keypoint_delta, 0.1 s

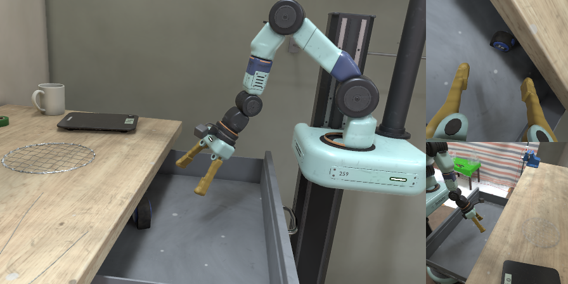R -25 354 824, -54 84 -8, -46 -22 86, 100. Camera 473, 2 30 95, 100 -8 0

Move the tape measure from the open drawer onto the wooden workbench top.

R485537511478472471485492479
